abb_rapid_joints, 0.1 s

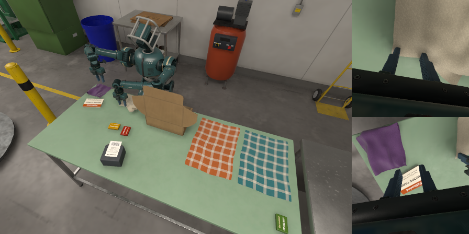R joints 121 56 -97 106 -67 103 52, 408 -256 985, -1 1 -100, 1 100 1, 36. L joints 93 5 -90 79 93 -91 -106, 464 -48 835, 1 0 -100, 1 100 0, 42. Torso joints 245. Base. Camera 1314 737 1857, -64 -23 -74, -36 93 2
T_ROB_R: MoveAbsJ [121.4,55.8,-97.2,105.9,-67.2,102.9,52.0], vmax, fine, tool0;
T_ROB_R: g_MoveTo 36.0;
T_ROB_L: MoveAbsJ [93.0,4.8,-89.9,78.6,92.6,-90.9,-106.5], vmax, fine, tool0;
T_ROB_L: g_MoveTo 42.4;
Set_torso [245.2];
Set_base [0.0,0.0,0.0];

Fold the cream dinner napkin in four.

T_ROB_R: MoveAbsJ [121.3,55.7,-97.3,105.8,-67.2,102.9,51.9], vmax, fine, tool0;
T_ROB_L: MoveAbsJ [92.5,4.8,-90.1,78.6,92.1,-90.5,-106.5], vmax, fine, tool0;
Set_base [0.0,-0.2,0.0];
